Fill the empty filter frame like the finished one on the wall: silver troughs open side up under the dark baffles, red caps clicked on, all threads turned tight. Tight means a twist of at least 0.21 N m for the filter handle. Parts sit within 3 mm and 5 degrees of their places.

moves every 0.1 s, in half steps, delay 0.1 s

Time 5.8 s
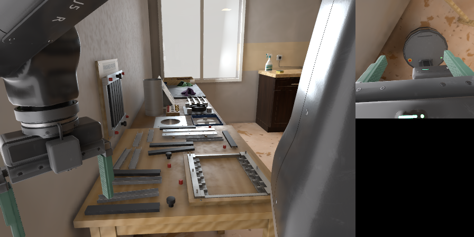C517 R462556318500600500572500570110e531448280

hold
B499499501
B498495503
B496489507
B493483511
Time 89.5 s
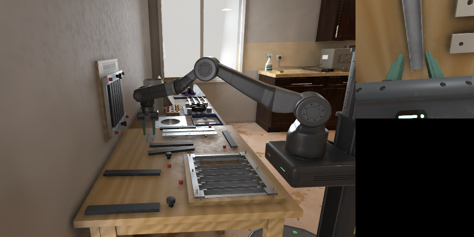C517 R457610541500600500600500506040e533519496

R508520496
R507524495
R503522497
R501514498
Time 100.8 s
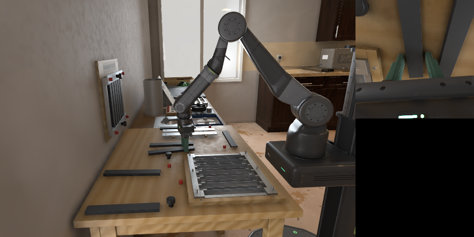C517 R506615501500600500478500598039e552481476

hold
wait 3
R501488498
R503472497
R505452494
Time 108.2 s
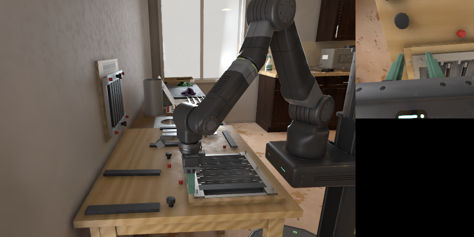C517 R505604403501600500495500600040e567476423

R381498471
R390500473
R413508480
R439518486
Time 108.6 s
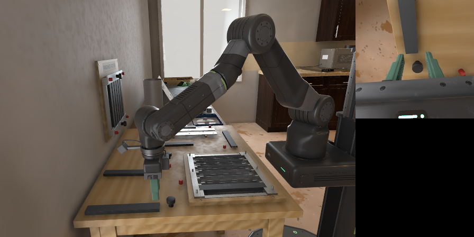C517 R480605397501600500494500600040e553491419

R468524492
R488524498
R499514502
hold
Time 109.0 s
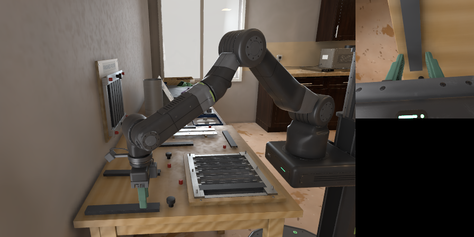C517 R473610395501600500495500600040e547500418

hold
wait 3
R502496501
hold
hold
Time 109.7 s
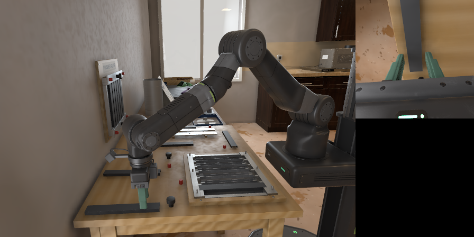C517 R473610395500600500495500600040e547500418

hold
R503508503
R503520503
R502526501
R502524501
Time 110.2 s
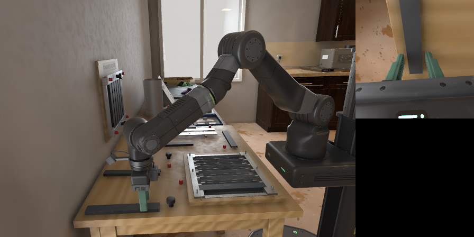C517 R474613395500600500495500600040e547501417

R503512503
R503502503
hold
R502498501500500500460
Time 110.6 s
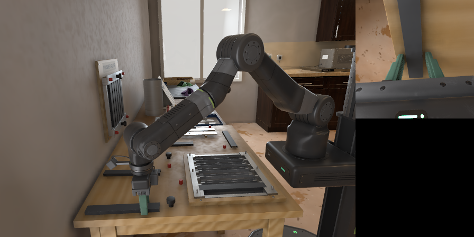C517 R474616395500600500495500600040e546503417

hold
hold
hold
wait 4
R502486501
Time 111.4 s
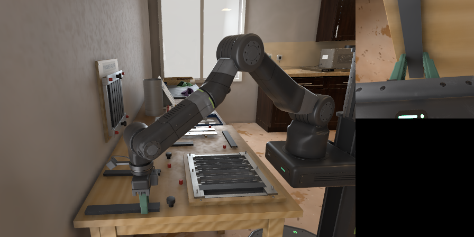C517 R474616395500600500494500600029e546503417

R502470501
R507452504
R519442508
R543454517
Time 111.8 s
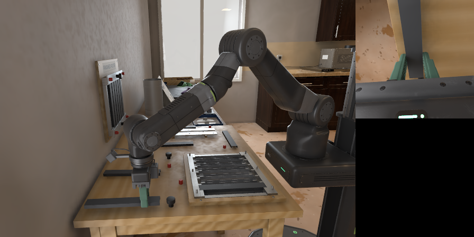C517 R475608396500600500495500600029e548499418

R569474526
R596490535500500497500
R612498541
R618504546
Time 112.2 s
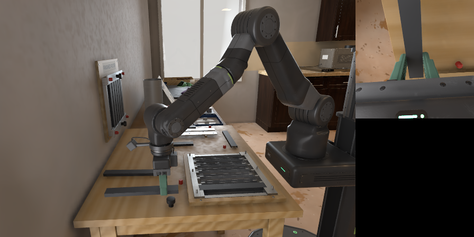C517 R491604402501600500494500600029e557486421

R621504548501500498500
R622502547
R624502545500500497500
R622502547501500496500
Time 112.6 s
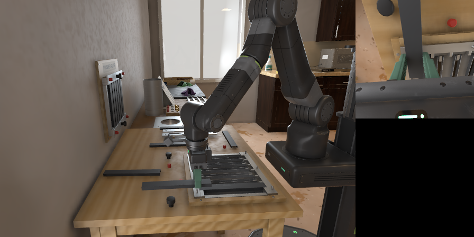C517 R518605412502600500494500600029e569473426

R621502546
R621502546500500497500
R616502545
R603502539
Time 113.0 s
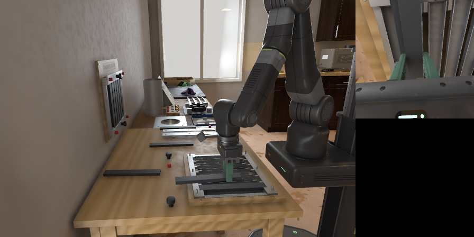C517 R545606422504600500494500600029e581465429

R585502532501500498500
R557502522
R534500512
R515500507
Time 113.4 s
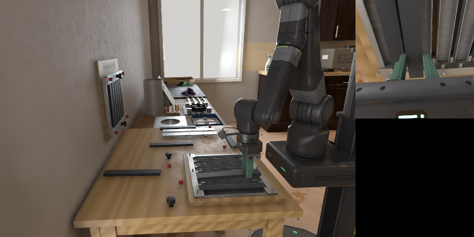C517 R561606428504600500495500600029e589461431

hold
hold
R500498500
hold
hold
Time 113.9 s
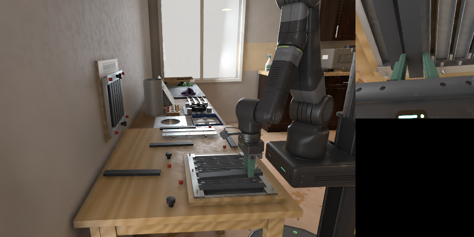C517 R562606428505600501495500600029e589460431

hold
R500500500
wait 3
R499508502
R497516500
R497516500498500499500
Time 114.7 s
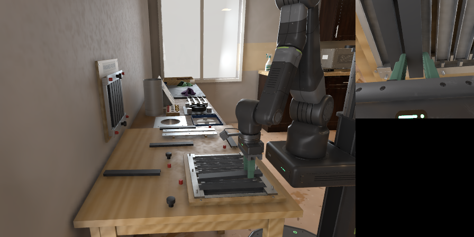C517 R562608428505600501494500600029e588461430

R499512502500502497500
R499508502
R499506502
R499508502499500504500
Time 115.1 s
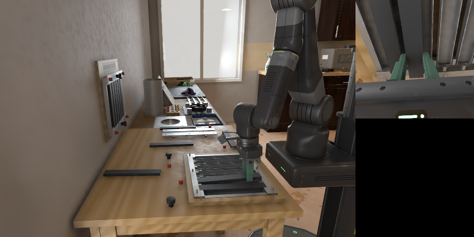C517 R561611428506600500495500600029e585463428

R499512502499500507500
R500512500501500508500
R502508501499500507500
R502504501
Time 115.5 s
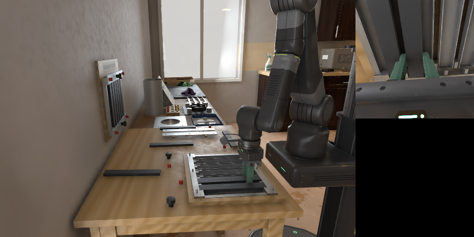C517 R561613428501600500495500600029e584465426

R502500501
hold
hold
R502500501500500500510
R502500501500500500503
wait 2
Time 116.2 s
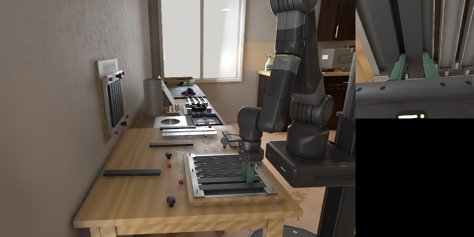C517 R561613428500600500495500600029e583465425

hold
hold
hold
R502486501
R500472503
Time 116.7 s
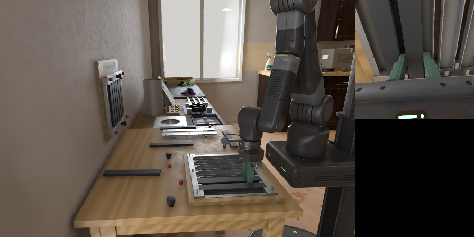C517 R561613428500600500495500600032e583465425

R501460511500504500500
R502456523500512500500
R503470549500526500500
R506488578500540500508
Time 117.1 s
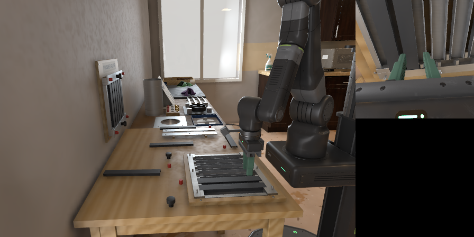C517 R561605432500600500502500600032e591459433

R507496602500552500500
R508498619500562500500
R508500629500566500500
R509500630502568501500
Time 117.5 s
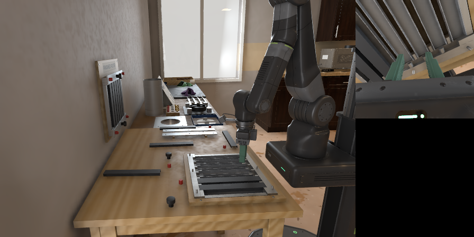C517 R563604455500600499542501591040e589457446

R509500630503568500500
R509500630503566500500
R509500630503568500500
R508500629503568500500
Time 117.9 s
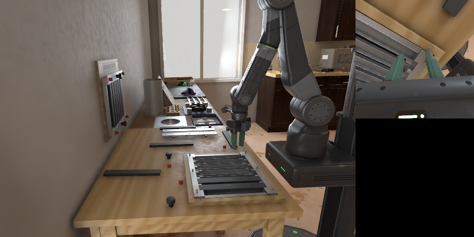C517 R564604483500600499581501558040e586457463

R507500623503564500500
R508502613503558500500
R508510590503546500500
R504520563503534500500
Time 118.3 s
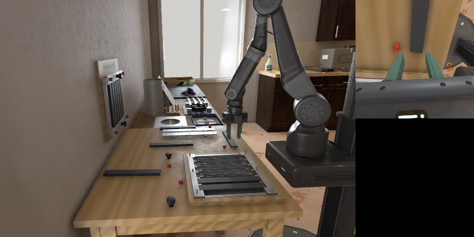C517 R566605509500600499599501515040e585459481

R502526535503518500500
R500524513503506500500
R502514501
R501504498500500500500
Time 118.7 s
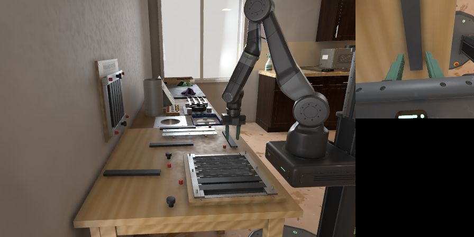C517 R566610515500600500600500504040e581463489

hold
hold
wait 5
R501510498
R503522500
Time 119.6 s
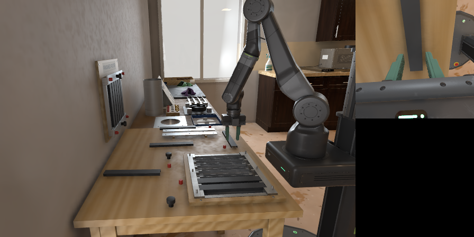C517 R566610515500600500600500504040e580464489

R502526501
R500524500
R501514498
hold
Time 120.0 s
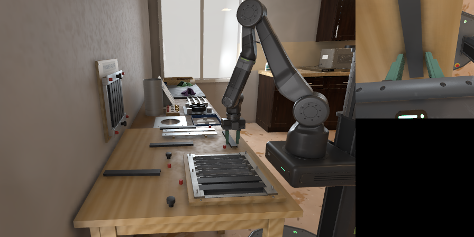C517 R566616516500600500600500504040e575467492

R501498498
R501498498500500500460
hold
hold
hold
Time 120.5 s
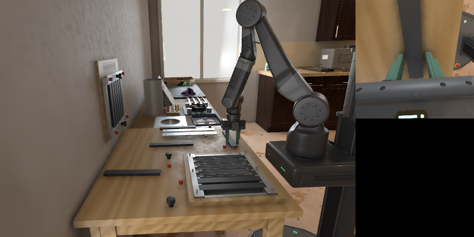C517 R566616516500600500600500504032e574468493

hold
hold
R501488498
R500472497
R499454492500496500500
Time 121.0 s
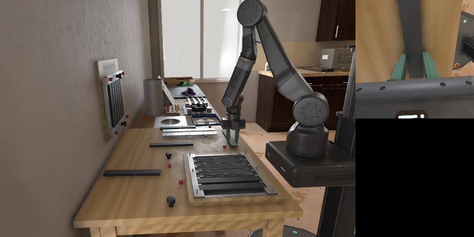C517 R566614516500600500600500504029e575467492

R500444482500490500500
R499456457500476500500
R497476432500460500500
R493492406498444499500
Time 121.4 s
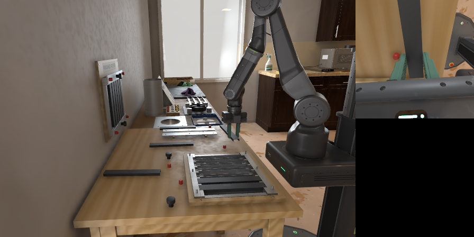C517 R566604509500600500598500517029e585460484

R492502384497434500500
R493506374497428500500
R494504373496426499500
R492504371497426497500
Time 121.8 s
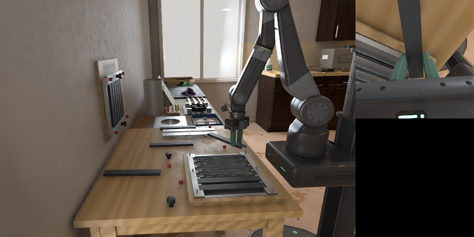C517 R564605484501600499577499563029e584458468

R491506373497426497500
R493506374497426497500
R492504379496428499500
R494504394497438497500
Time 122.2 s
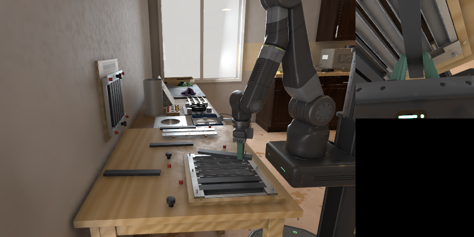C517 R562606456504600500531499595029e584458450

R496504414497448497500
R496502439498464499500
R497500463498480499500
R498500483497490500500
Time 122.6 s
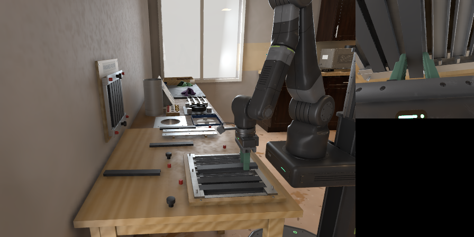C517 R561607439505600501498499600029e586460438

hold
hold
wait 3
R500500503
hold
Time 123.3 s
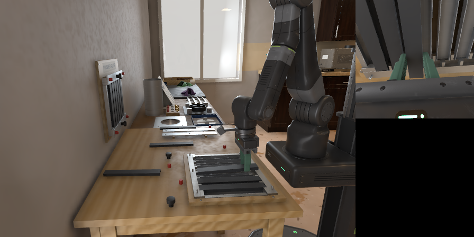C517 R561607438505600500495500600029e587460437

R500500503
hold
hold
R500508500
R500516500
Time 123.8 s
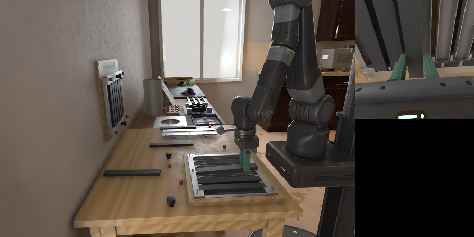C517 R561607439505600500495500600029e586460437

R499516502
R499512502501502498500
R497508500
R497504500
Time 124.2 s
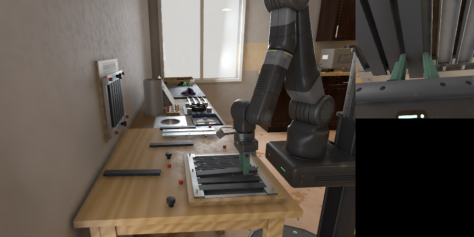C517 R561610439506600500495500600029e582463434

R499508502499500504500
R500514503499500507500
R502512501499500507500
R503508500501500506500
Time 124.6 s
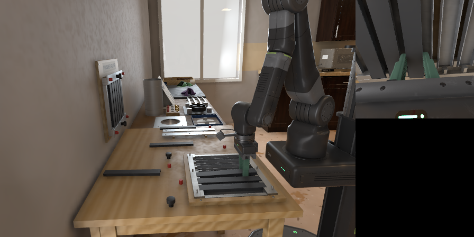C517 R560612439503600500495500600029e580464433

hold
hold
hold
hold
hold
